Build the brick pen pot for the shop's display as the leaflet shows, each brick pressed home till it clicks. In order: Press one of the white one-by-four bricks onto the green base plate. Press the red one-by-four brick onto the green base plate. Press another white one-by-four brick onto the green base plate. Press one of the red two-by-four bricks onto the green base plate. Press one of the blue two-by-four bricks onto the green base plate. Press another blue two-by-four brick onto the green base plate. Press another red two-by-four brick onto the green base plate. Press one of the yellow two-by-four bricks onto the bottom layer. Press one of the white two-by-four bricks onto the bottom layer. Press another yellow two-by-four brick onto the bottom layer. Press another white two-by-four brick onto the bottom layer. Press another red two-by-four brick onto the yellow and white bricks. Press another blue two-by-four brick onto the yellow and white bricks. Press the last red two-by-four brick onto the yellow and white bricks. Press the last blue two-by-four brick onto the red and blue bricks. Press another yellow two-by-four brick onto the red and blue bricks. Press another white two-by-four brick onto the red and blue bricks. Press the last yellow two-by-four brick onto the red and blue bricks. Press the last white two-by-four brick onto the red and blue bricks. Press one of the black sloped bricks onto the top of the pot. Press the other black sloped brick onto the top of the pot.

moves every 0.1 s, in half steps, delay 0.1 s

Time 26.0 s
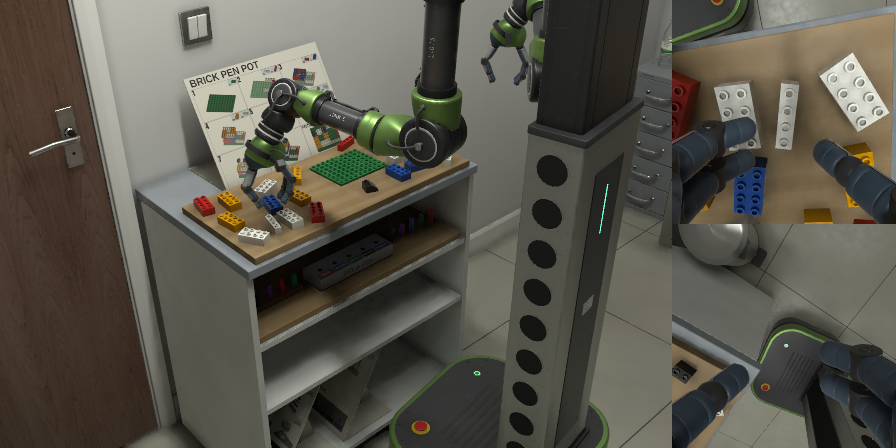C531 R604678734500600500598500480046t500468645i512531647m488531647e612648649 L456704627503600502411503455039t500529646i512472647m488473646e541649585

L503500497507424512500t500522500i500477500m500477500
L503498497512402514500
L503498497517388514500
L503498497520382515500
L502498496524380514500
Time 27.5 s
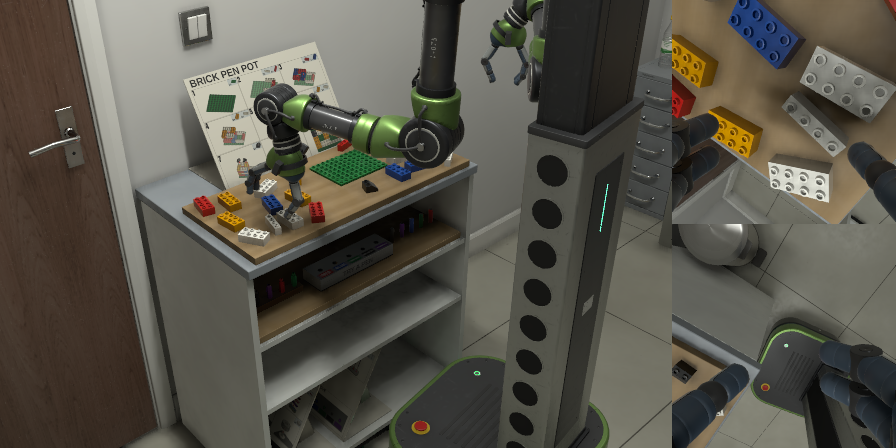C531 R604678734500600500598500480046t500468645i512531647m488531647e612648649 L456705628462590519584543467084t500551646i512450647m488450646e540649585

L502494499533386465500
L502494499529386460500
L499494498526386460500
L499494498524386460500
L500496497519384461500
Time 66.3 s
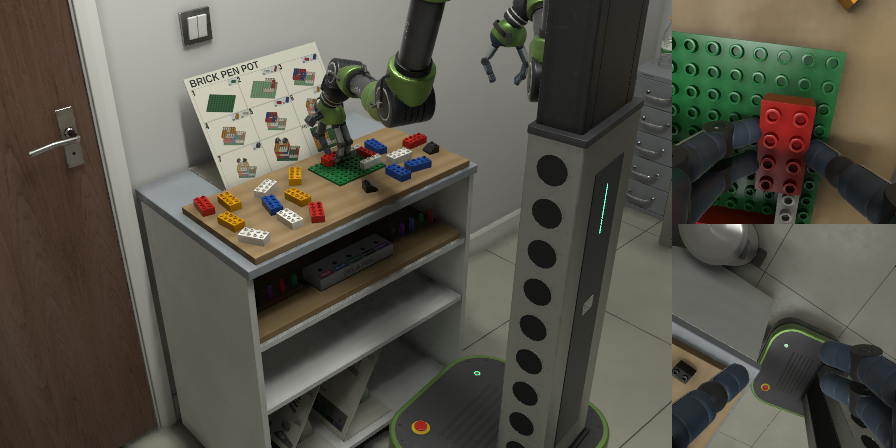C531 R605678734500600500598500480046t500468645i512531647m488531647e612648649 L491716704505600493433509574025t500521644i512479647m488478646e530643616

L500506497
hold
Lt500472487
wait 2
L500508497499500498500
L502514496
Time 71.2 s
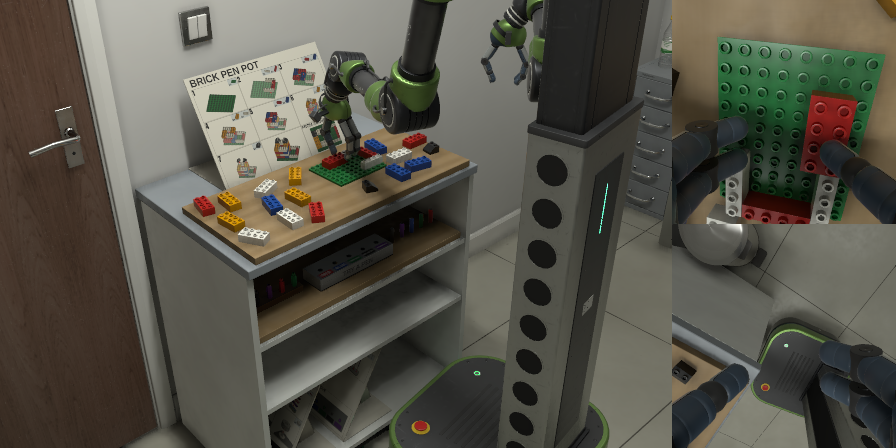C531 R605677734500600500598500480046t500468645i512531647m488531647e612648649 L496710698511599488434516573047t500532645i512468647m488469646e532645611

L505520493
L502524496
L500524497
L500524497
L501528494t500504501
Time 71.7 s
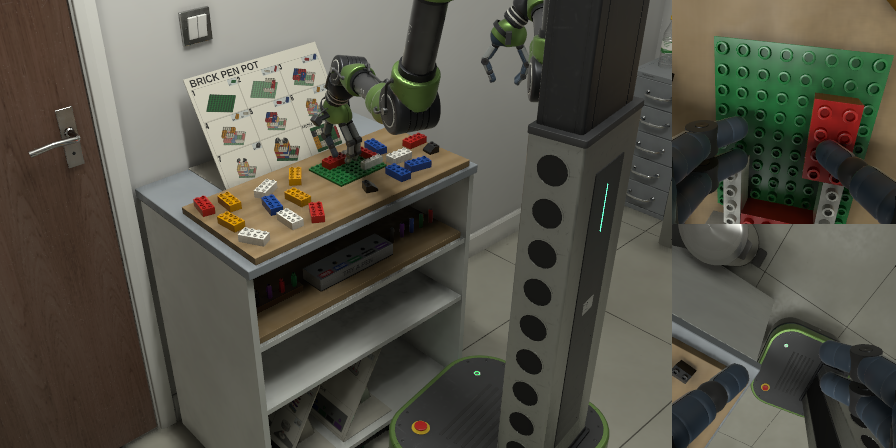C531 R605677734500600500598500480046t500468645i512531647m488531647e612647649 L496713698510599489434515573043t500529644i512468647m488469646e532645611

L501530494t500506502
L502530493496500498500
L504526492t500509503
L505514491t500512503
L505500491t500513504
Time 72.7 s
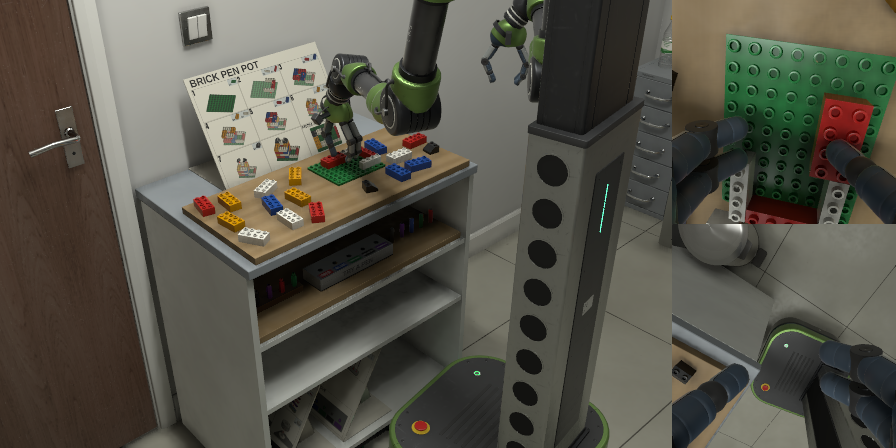C531 R604678734500600500598500480046t500468645i512531647m488531647e612648649 L496711698510599489434515573054t500539647i512468647m488469646e532645610

Lt500499500
Lt500493499
Lt500492498
hold
L508496506501502502500t500507499i500490499m500490500
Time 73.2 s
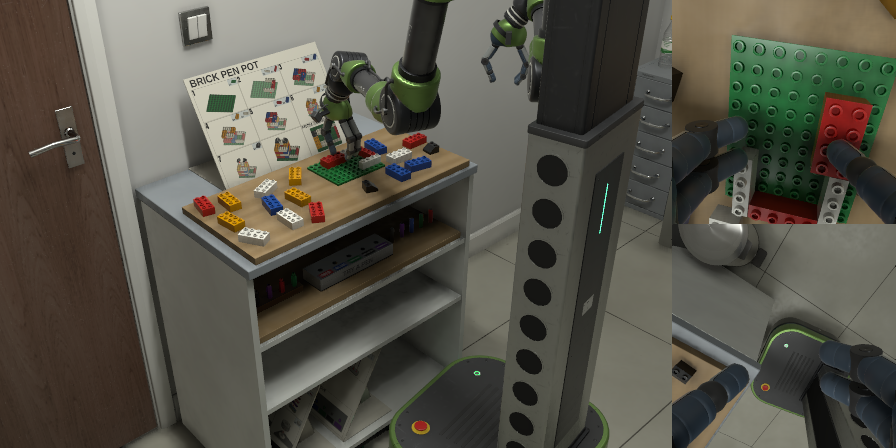C531 R605677734500600500598500480046t500468645i512531647m488531647e612648649 L497710698510599488434516573049t500535646i512468647m488469646e532645610

L523484525504506502500t500517500i500482499m500481500
L544476549507510505500t500517500i500482500m500481500
L564474577511514507500i500488500m500488500
L579478595512518508500
L589484608513520510500
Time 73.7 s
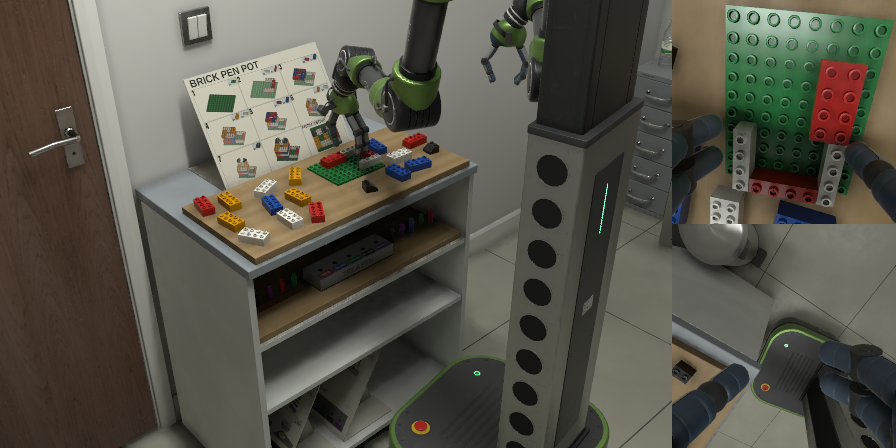C531 R605677734500600500598500480046t500468645i512531647m488531647e612648649 L503707706507599491437511577084t500551645i512450647m488450647e533644615

L588486606513520510500
L580488593512518508500
L560490569511514507500
L536494540
L517496517
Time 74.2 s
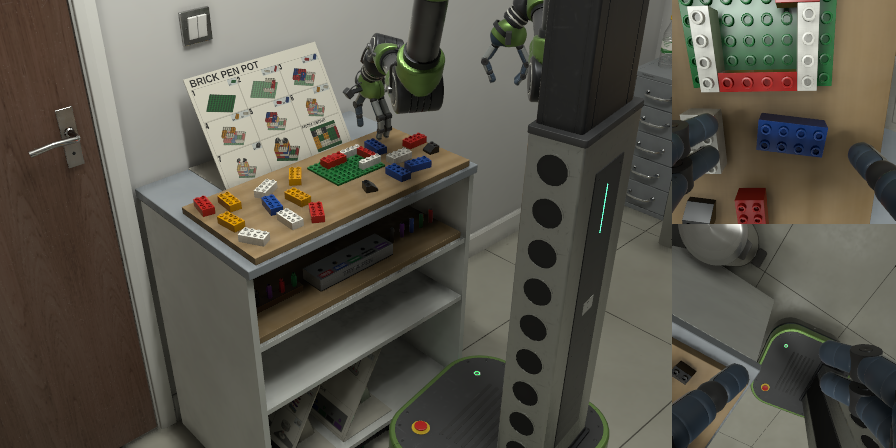C531 R605678734500600500598500480046t500468645i512531647m488531647e612648649 L518705725501600498447502585085t500552645i512449647m488450647e537640626

hold
hold
hold
hold
L500532497t500495500i500505500m500505500
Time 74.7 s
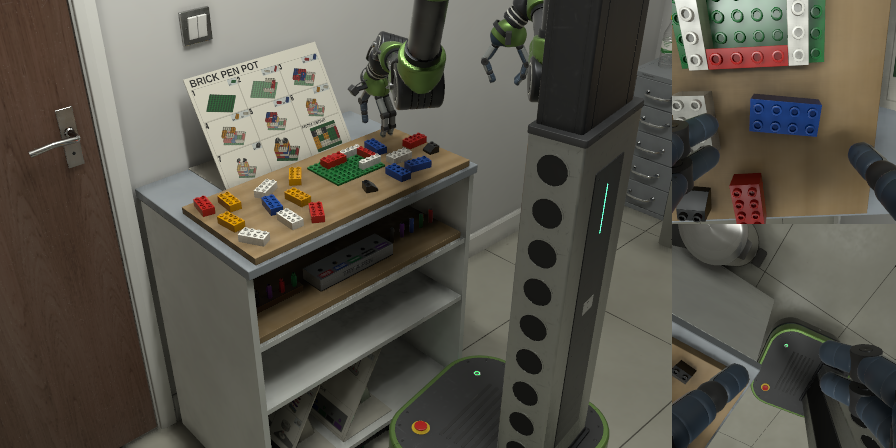C531 R605678734500600500598500480046t500468645i512531647m488531647e612648649 L519705727500600499448501585085t500552645i512449647m488450647e537639626

L499564498
L499580496t500495500
L497574497t500495500i500505500m500505500
L500550497t500495500i500505500m500505500
L500526497t500495500i500505500m500505500
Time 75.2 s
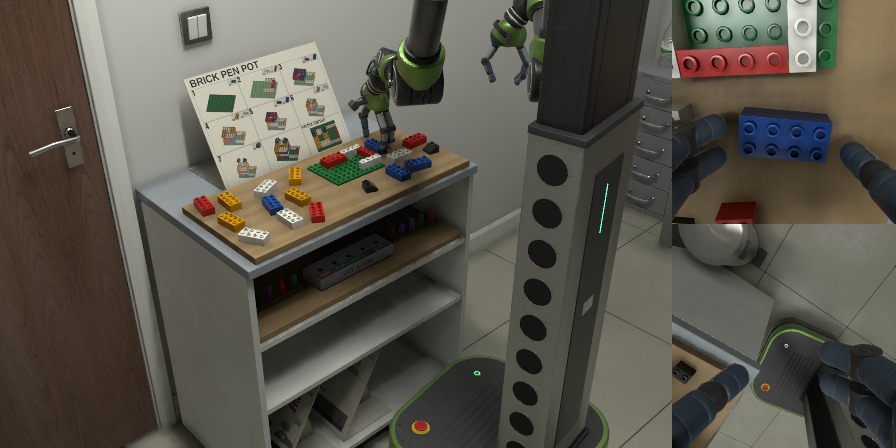C531 R605678734500600500598500480046t500468645i512531647m488531647e612648649 L519716727500600499447501585073t500545645i512455647m488456647e537638629

Lt500495500i500505500m500505500
Lt500495500i500505500m500505500
Lt500495500i500505500m500505500
L500494497t500495500i500505500m500505500
L500476497t500494499
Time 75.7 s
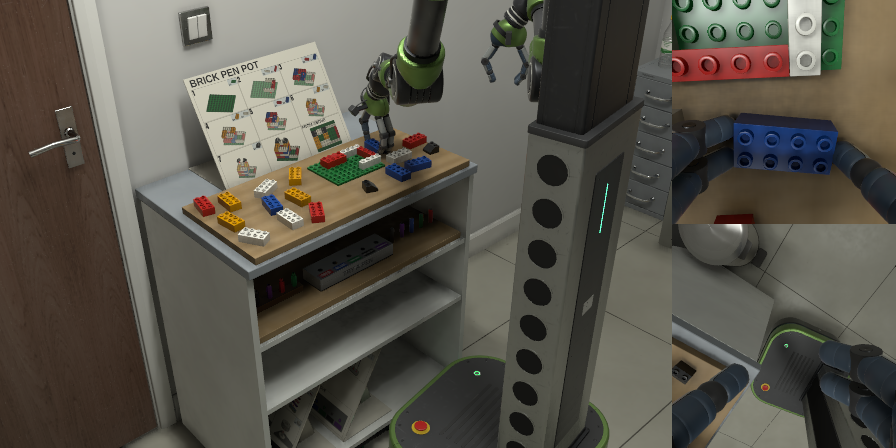C531 R605678734500600500598500480046t500468645i512531647m488531647e612648649 L519718727500600499447501585061t500539646i512461647m488462647e537638629

L500456497t500481496i500514498m500514498
L500458497t500468491i500524495m500524495
L500472497t500465489i500528493m500528493
Lt500466488i500530492m500530492
hold
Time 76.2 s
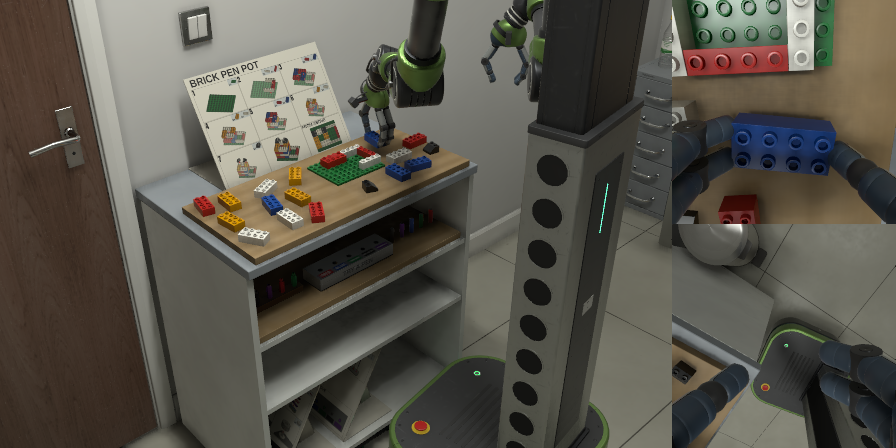C531 R605678734500600500598500480046t500468645i512531647m488531647e612648649 L519712727500600500448500585057t500536645i512462647m488462647e537639628

hold
L484482484500498500500t500467489
L468468467500496500500
L437466440500492500500
L414472418500490500500
L397484404499488498500
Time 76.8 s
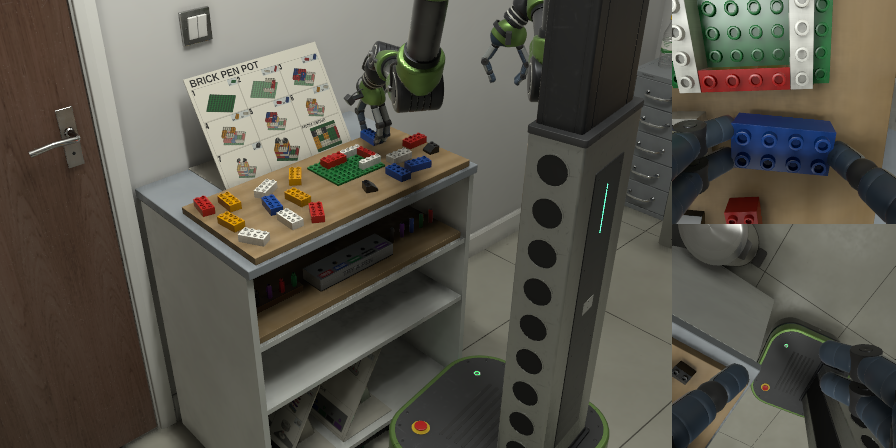C531 R605678734500600500598500480046t500468645i512531647m488531647e612648649 L513709721500600500445501584057t500536644i512462647m488462647e535642620

L392492398497488500500
L389498397497488500500
L392502398498488501500
L403508409498490501500
L420512423498492501500
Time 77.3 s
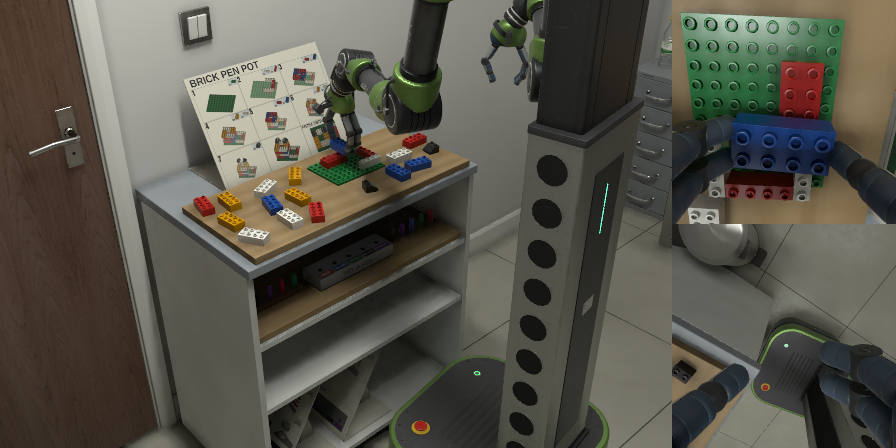C531 R605678734500600500598500480046t500468645i512531647m488531647e612648649 L492708702501600499439502579057t500536644i512462647m488462647e532646607

L448510450498494501500
hold
hold
hold
L500500497
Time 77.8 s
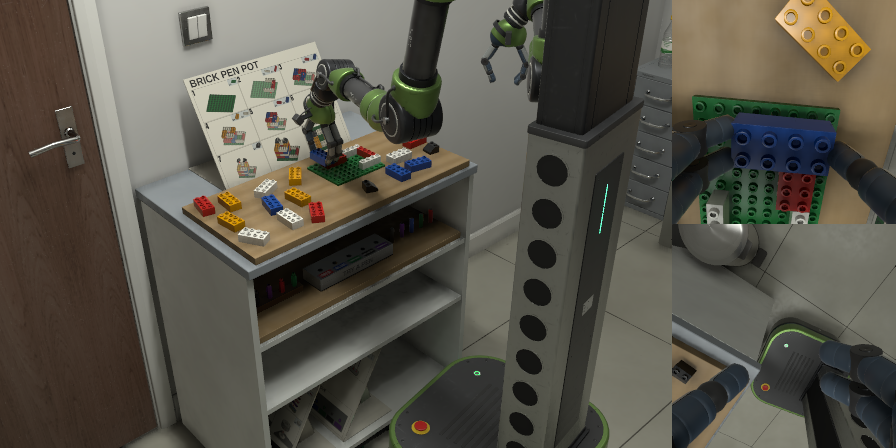C531 R605678734500600500598500480046t500468645i512531647m488531647e612648649 L483709694501600498436502577057t500536644i512462647m488462647e532647604

hold
hold
hold
L502514499
L502528499499500498500
L503534500
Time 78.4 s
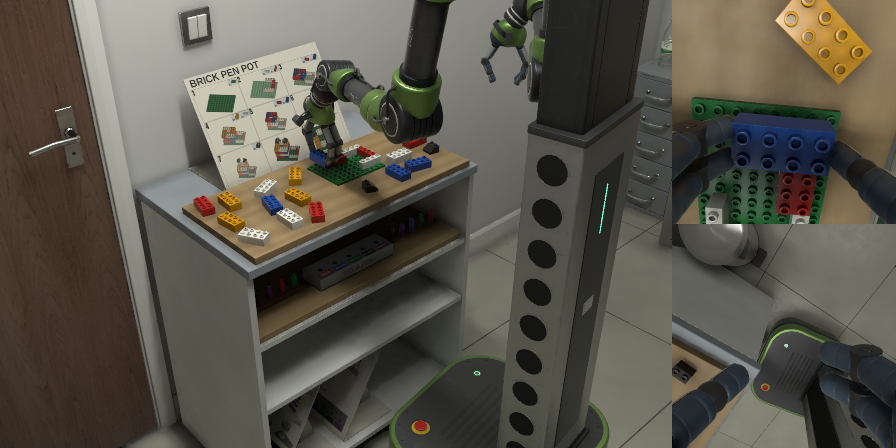C531 R605678734500600500598500480046t500468645i512531647m488531647e612648649 L483711694501600498436502577057t500536644i512462647m488462647e532647604

L503532500
L503526500
L502518499
L502510499
hold
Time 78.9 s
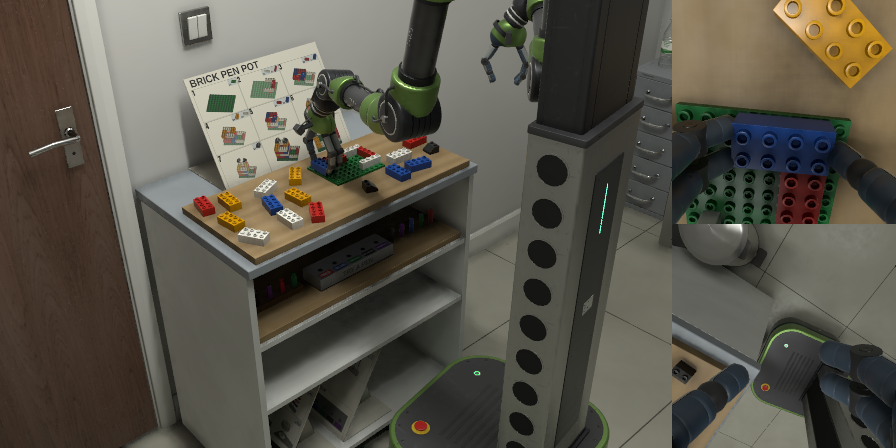C531 R605678734500600500598500480046t500468645i512531647m488531647e612648649 L484716694501600497436503577057t500536644i512462647m488462647e531646605

hold
hold
L500510497
L500516497500500497500
L501522494
L499528493499500496500
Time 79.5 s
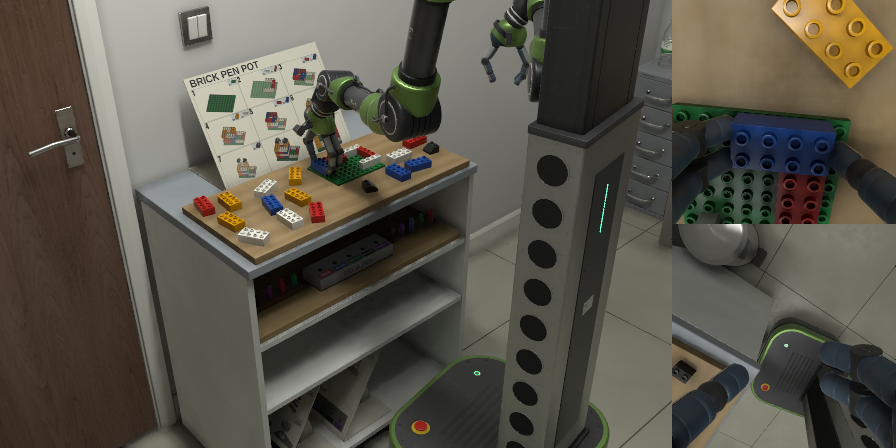C531 R605677734500600500598500480046t500468645i512531647m488531647e612647649 L484716695502600498436503577057t500535644i512461646m488461647e531646606

L501532492
L501532492
hold
hold
hold
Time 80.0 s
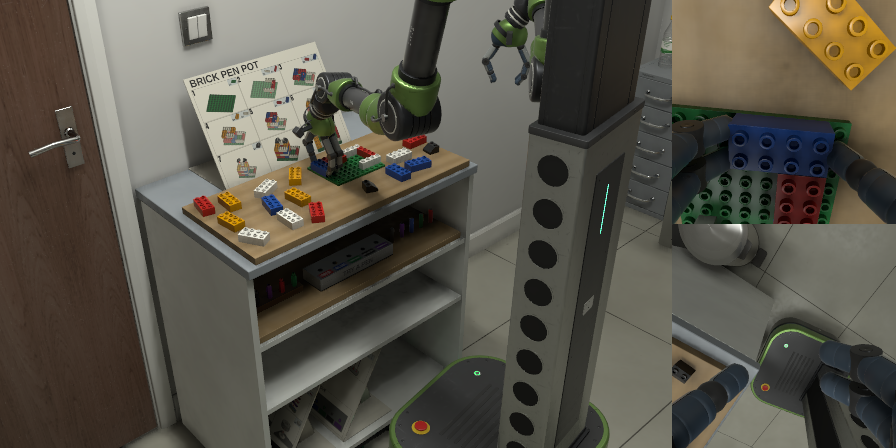C531 R605677734500600500598500480046t500468645i512531647m488531647e612647649 L483717695502600498436503577057t500534644i512461646m488461646e531646606

L501530492496500498500
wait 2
L502518493t500475493i500523496m500523496
L503506495t500491499i500508500m500508500
L502500496497500500500t500501500i500499500m500499500
L502496496500500500500t500502500i500498500m500498500
L502494496501500502500t500503500i500497500m500497500
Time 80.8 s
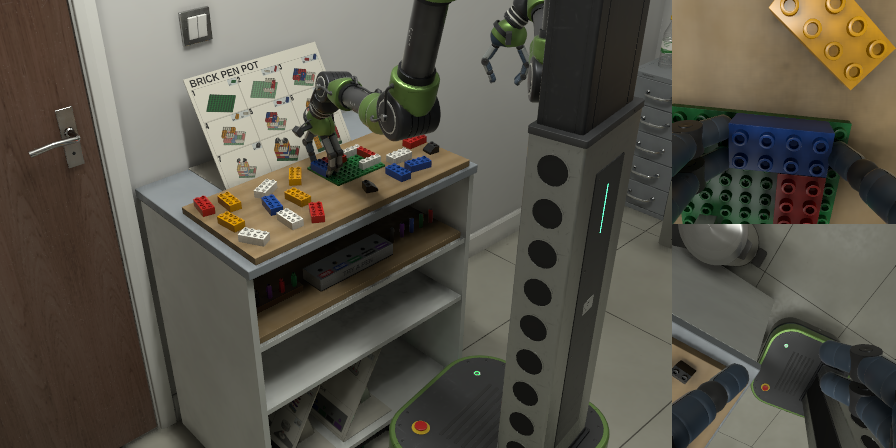C531 R604678734500600500598500480046t500468645i512531647m488531647e612648649 L483717695502600497436504577061t500536644i512458646m488458646e531646606

L503490497t500504500i500497500m500497500
L503478497t500510501i500493500m500493500
L503466497i500496500m500496500
L500456497t500506501i500498500m500498500
L500452497t500502501i500501500
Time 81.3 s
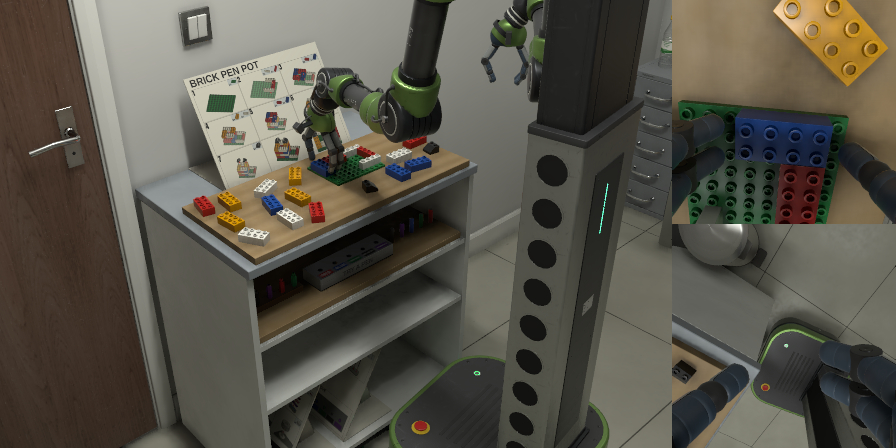C531 R605677734500600500598500480046t500468645i512531647m488531647e612648649 L484713694502600498436503577076t500546645i512453646m488453646e532647605

L500462500m500501500
hold
L502490499
hold
hold
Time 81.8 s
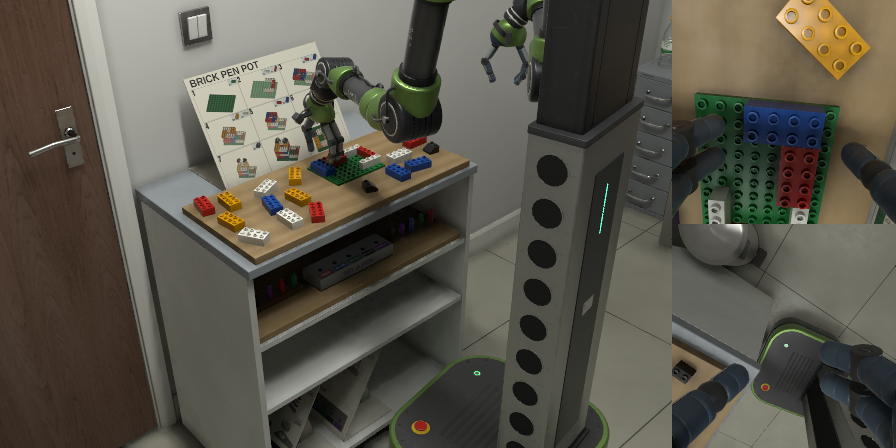C531 R605677734500600500598500480046t500468645i512531647m488531647e612648649 L484708694502600498436503577076t500547645i512454646m488454646e532647605

hold
L528494500500502500500t500496500i500505500m500504500
L559490503500506500500t500489500i500511500m500512500
L599488503500510500500t500491500i500507500m500507500
L626490505500512500500t500498500i500502500m500502500
L644490508500512500500t500497500i500502500m500502500
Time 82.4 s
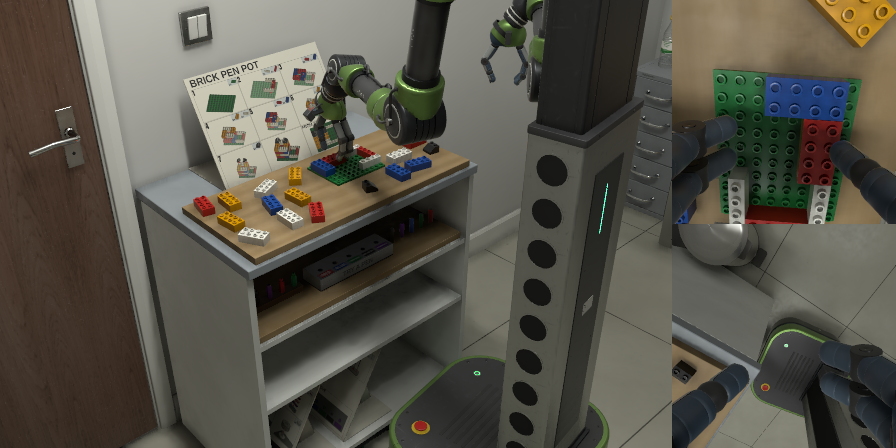C531 R604677734500600500598500480046t500468645i512531647m488531647e612648649 L496707695501600497440503580060t500538645i512462646m488462647e535648602

L653492508500512500500t500485498i500512499m500512499
L654492510500514500500t500497500i500503500m500503500
L653494508499514498500t500492498i500507499m500507499
L653492508500514497500t500506501i500497501m500497501
L650492508500514497500
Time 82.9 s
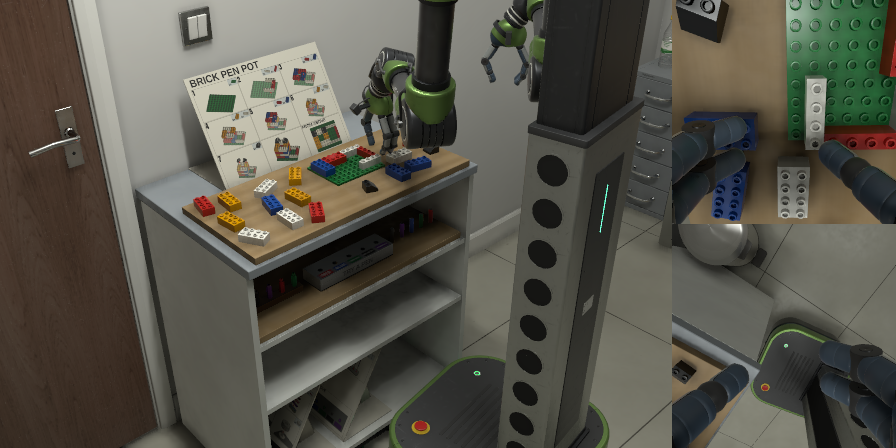C531 R605678734500600500598500480046t500468645i512531647m488531647e612648649 L526705698501600497447503585045t500531644i512468646m488468646e541648598

L637494506500512497500t500505501
L613494505500510497500i500499500m500499500
L575496503
L540496501
L516498497500502500500
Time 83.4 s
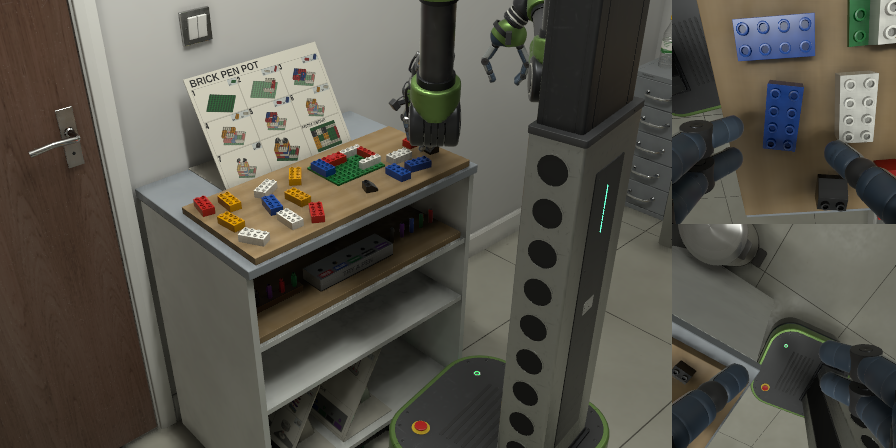C531 R605678734500600500598500480046t500468645i512531647m488531647e612648649 L546704699502600497452503588053t500536645i512466647m488466647e543648600

hold
hold
L500500497
L500506497t500496500i500504500m500504500
L500534497t500495500i500505500m500505500
L500564497t500495500i500505500m500505500
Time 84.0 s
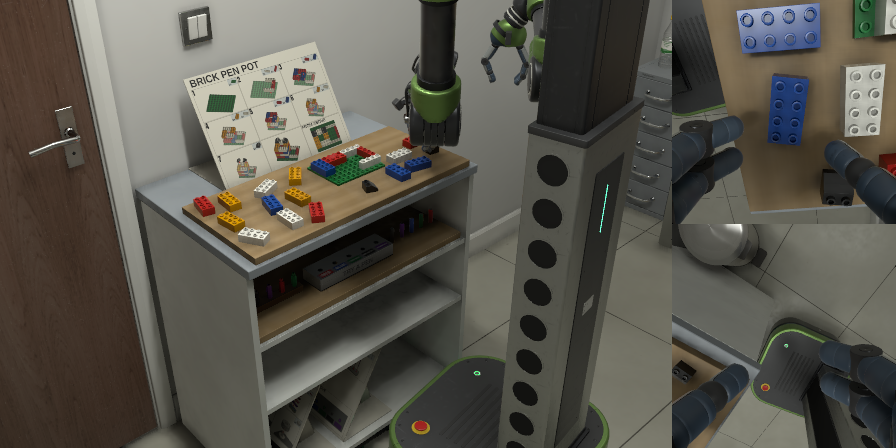C531 R605678734500600500598500480046t500468645i512531647m488531647e612648649 L547705699501600497453503588050t500534645i512467647m488467647e543648600

L500578497t500495500i500505500m500506500
L500572497t500495500i500505500m500506500
L500548497t500495500i500505500m500506500
L500526497t500495500i500505500m500506500
Lt500495500i500505500m500506500
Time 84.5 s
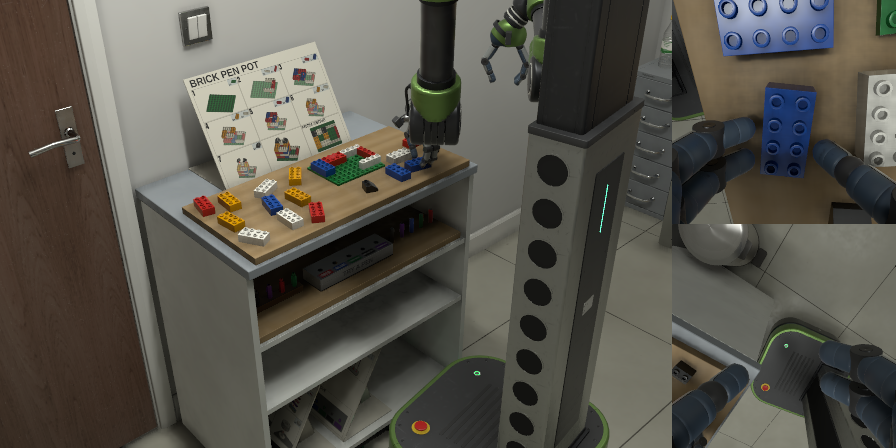C531 R605678734500600500598500480046t500468645i512531647m488531647e612648649 L547718699501600497453504588035t500527645i512474647m488475647e544648601

Lt500495500i500505500m500506500
Lt500500501i500505500m500501500
L500496497t500499500i500501500m500502500
L500476497t500487495i500510497m500511496
L500458497t500474488i500518493m500521492
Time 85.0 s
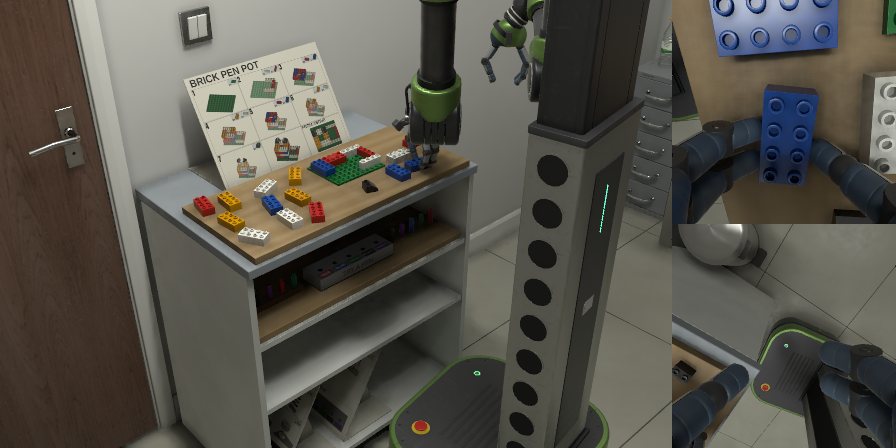C531 R605678734500600500598500480046t500468645i512531647m488531647e612648649 L547718699501600497453503588029t500524646i512478647m488478647e544648601

L502458499t500466482i500526489m500527488
L500472497t500469484
Li500526489m500528488
hold
hold
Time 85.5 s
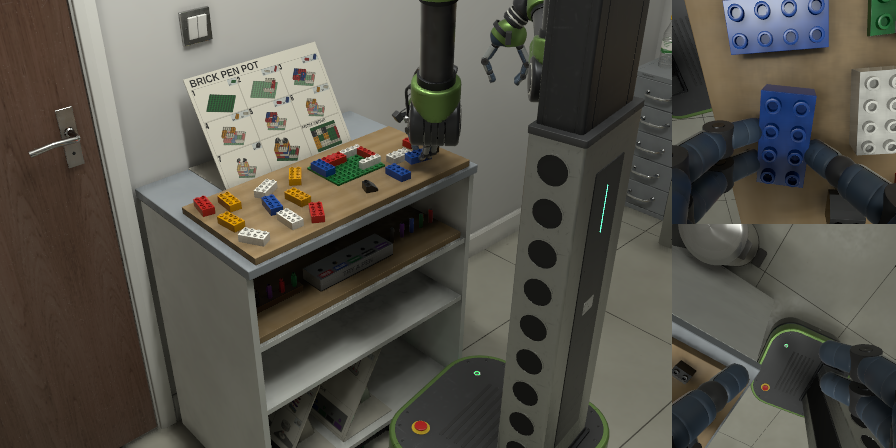C531 R605678734500600500598500480046t500468645i512531647m488531647e612648649 L547712699501600497453503588025t500521644i512479647m488479647e543648600

hold
L483482498500480500500
L462468498502458499500
L432466497502426499500
L409474497502402499500
L394484497502384499500
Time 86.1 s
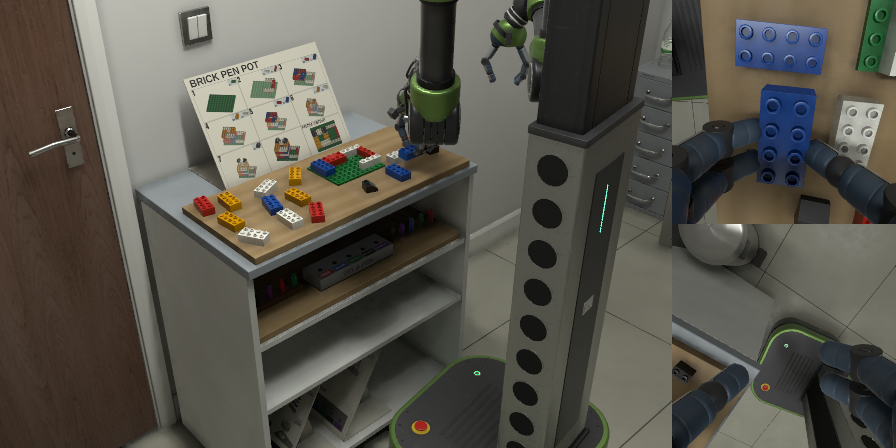C531 R605678734500600500598500480046t500468645i512531647m488531647e612648649 L538708699503600498428504569025t500521644i512479647m488479647e543648602

L387492498502376499500
L384496498499374498500
L382498496497372497500
L382498496497372497500
L385502497496374495500
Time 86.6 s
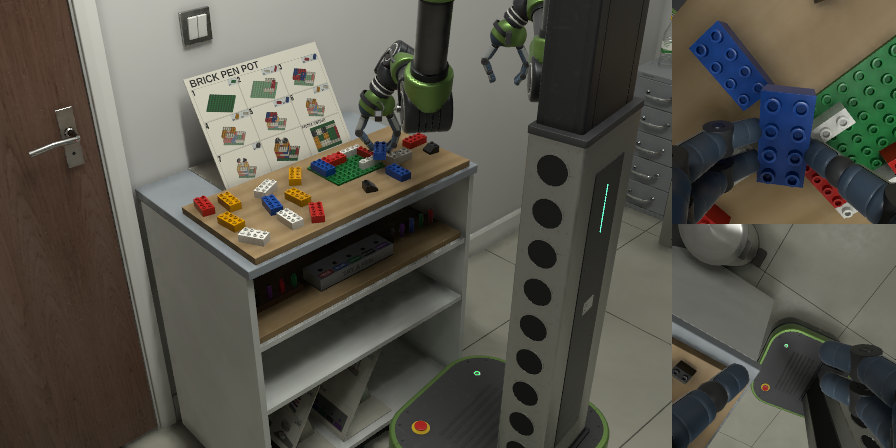C531 R605678734500600500598500480046t500468645i512531647m488531647e612648649 L516707699506600502401507491025t500521644i512479647m488479647e539645613

L397506498496388495500
L414512496496408495500
L442510496496440498500
L469504494497468500500
L489500496
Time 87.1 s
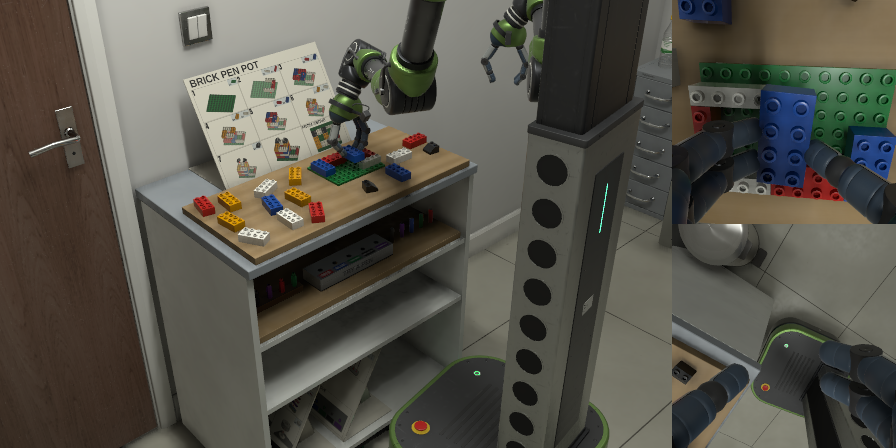C531 R604678734500600500598500480046t500468645i512531647m488531647e612648649 L500709699507600504422508438025t500521644i512479647m488479647e531640624

Lt500471486i500527488
hold
hold
L499514498
L499528498503498500500
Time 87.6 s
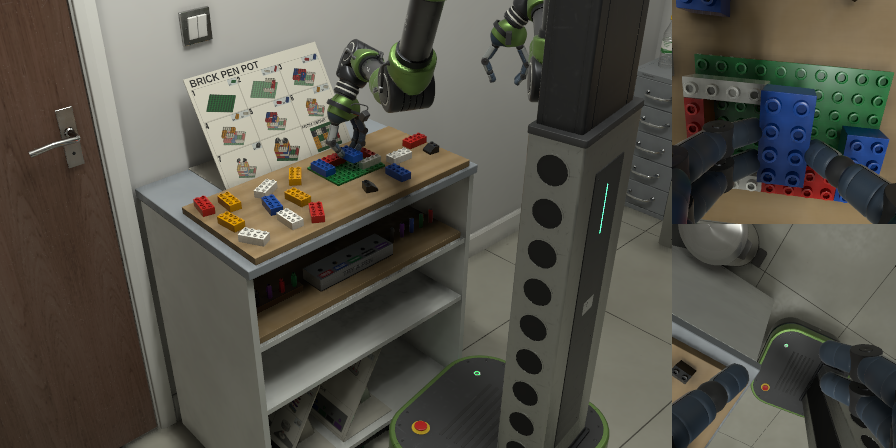C531 R605678734500600500598500480046t500468645i512531647m488531647e612648649 L500710699507600504423508437025t500521644i512479647m488479647e531640625

L500534500
L501530502
L501524502
L502518499
L500512497
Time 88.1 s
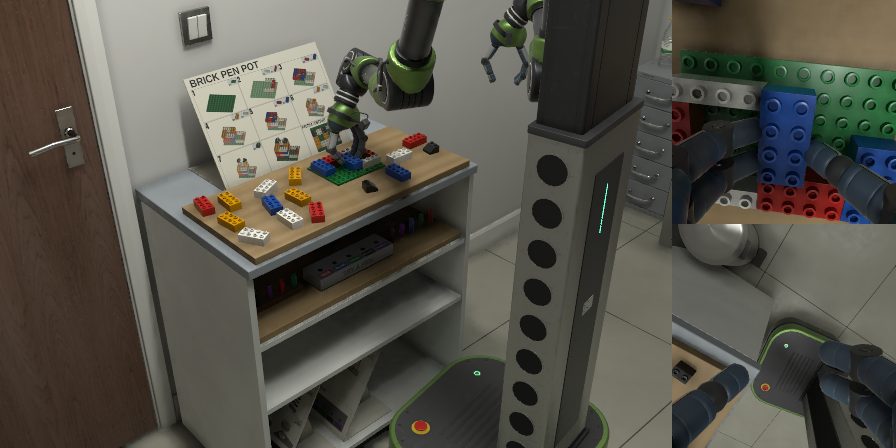C531 R605678734500600500598500480046t500468645i512531647m488531647e612648649 L500715699507600505423508436025t500521644i512479647m488479647e531639626

hold
hold
hold
L502508496503500500500
L501514494506500501500
L502520493510500502500
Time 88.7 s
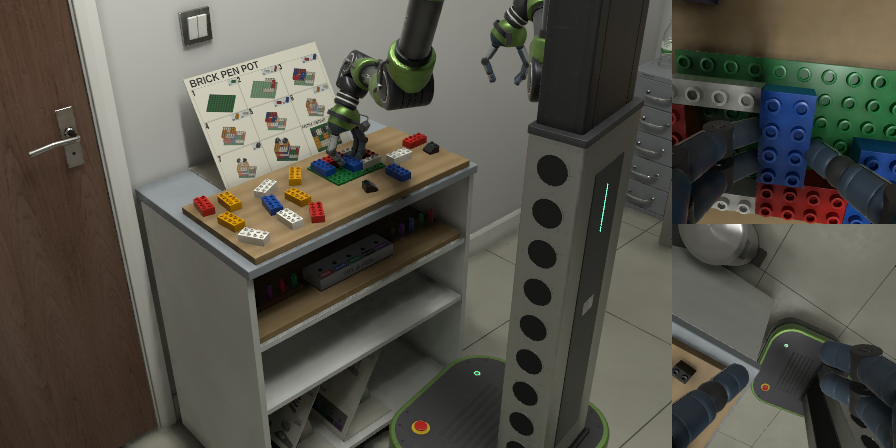C531 R605678734500600500598500480046t500468645i512531647m488531647e612648649 L500716699507600505423509436025t500521644i512479646m488479647e531639626

L502526490510500502500
L502530490507500502500
L504532489t500470485i500525490m500527489
hold
hold
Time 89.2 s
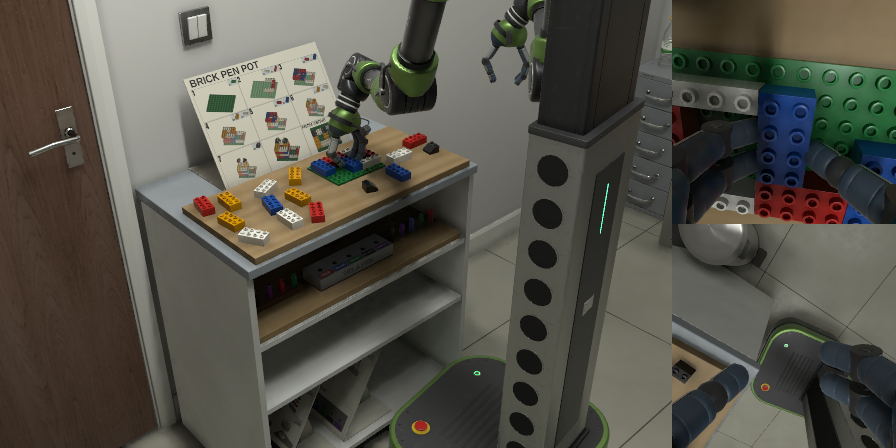C531 R605677734500600500598500480046t500468645i512531647m488531647e612647649 L500717699505599511423510437024t500520643i512478646m488478647e531640623

L504530492
hold
hold
hold
L502532490505500496500
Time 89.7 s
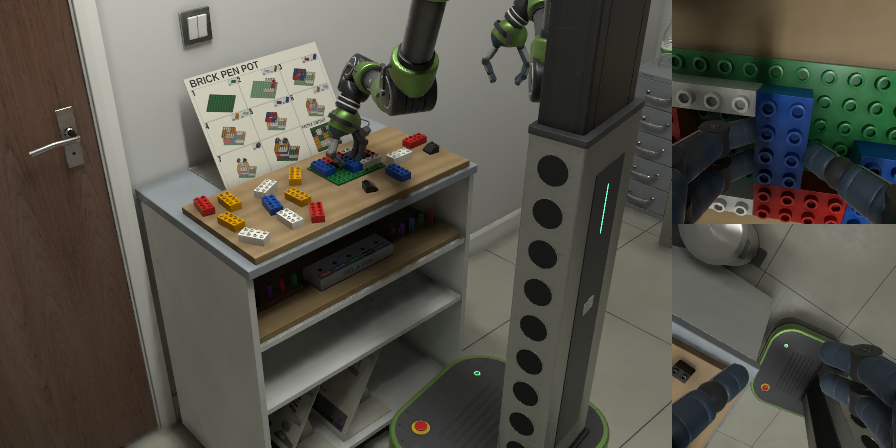C531 R605677734500600500598500480046t500468645i512531647m488531647e612648649 L500717699504599511423510437024t500519642i512477646m488477647e531640623

L502532490511500494500
hold
hold
L504532492
Lt500474489m500530488
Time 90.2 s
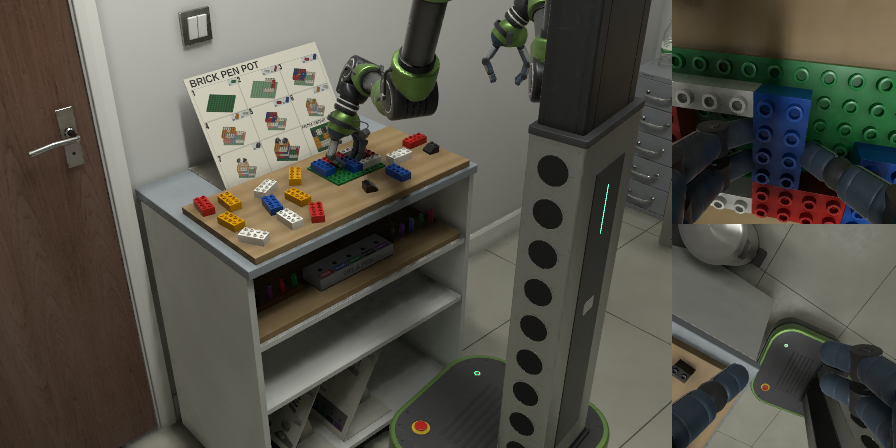C531 R605677734500600500598500480046t500468645i512531647m488531647e612648649 L499718699506599516423515437024t500517641i512476646m488476647e532642620

hold
hold
L504532492499500493500
L502532490501500489500
hold
hold
